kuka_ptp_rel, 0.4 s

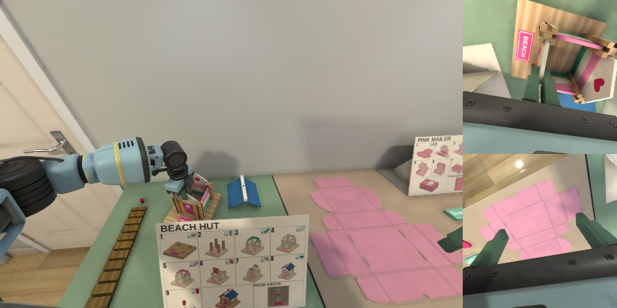R joints 11 80 28 122 92 -112 30, 324 -468 333, 1 -1 -100, 1 100 -1, 110. L joints 100 40 -97 91 83 -78 -49, 521 223 154, 0 0 -100, 98 -19 0, 5. Torso joints 469. Base. Head 5 38. Camera 157 8 661, 79 7 -62, 9 -100 0

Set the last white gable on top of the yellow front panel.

L: PTP_REL {A1 0.08, A2 0.03, A3 0.12, A4 -0.01, A5 0.15, A6 -0.13, A7 -0.09}
L: GRIP(20.0)
